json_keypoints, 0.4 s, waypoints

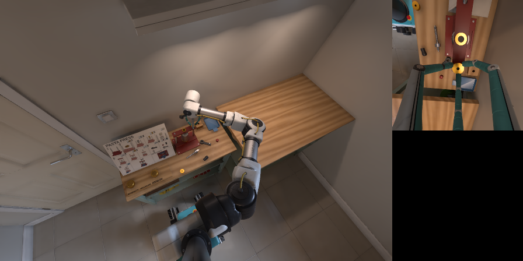R 578 -278 232, 0 -1 -100, 90 -43 0, 25, tips 0 -19 198, 19 8 199, -14 11 198. Camera 39 -39 1211, 44 -21 -87, -44 -90 0
{"arm": {"points": [578.1, -277.4, 351.8, 557.2, -268.4, 231.9, 597.8, -287.6, 231.8], "thumb": [0.0, -18.6, 198.4], "index": [18.5, 8.0, 198.9], "middle": [-13.9, 11.0, 198.2]}}

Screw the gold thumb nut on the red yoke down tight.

{"arm": {"points": [579.3, -276.7, 352.5, 573.7, -262.3, 232.5, 583.2, -290.3, 232.4], "thumb": [0.0, -7.9, 195.2], "index": [-0.3, 4.7, 193.3], "middle": [-3.1, -3.3, 193.0]}}
